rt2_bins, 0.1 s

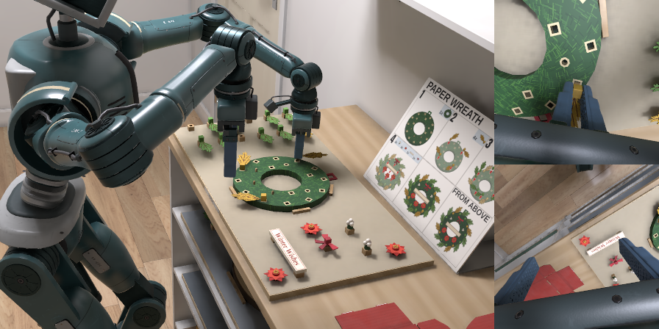R 363 -235 1150, 0 0 -100, 0 100 0, 110. L 534 236 900, -2 0 -100, 8 100 0, 12. Base. Camera 373 -1370 1778, 2 87 -50, 100 0 3

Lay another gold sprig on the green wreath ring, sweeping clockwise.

0 128 128 128 128 128 128 0 128 128 126 128 128 128 228 128 128 128
